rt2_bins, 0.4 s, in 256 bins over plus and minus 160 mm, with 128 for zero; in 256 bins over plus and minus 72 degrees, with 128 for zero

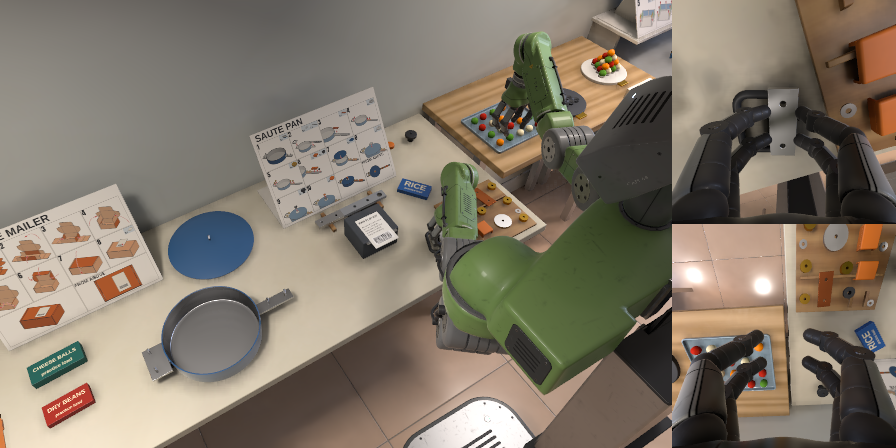R 647 -442 1034, 0 0 -100, 0 100 0, 43, tips 18 -30 146, 18 30 147, -18 30 147, -18 -30 147. L 510 -136 838, 0 0 -100, -39 -92 0, 25, tips 18 19 146, 18 -22 146, -18 -22 146, -18 20 146. Base. Camera -169 567 2041, 57 -29 -77, -49 -87 -3

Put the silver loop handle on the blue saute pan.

0 128 128 128 128 128 128 166 128 128 128 128 128 128 128 128 128 128 128 128 128 128 149 128 128 128 233 128 128 128 128 128 128 128 128 128 128 128 128 128 128 128
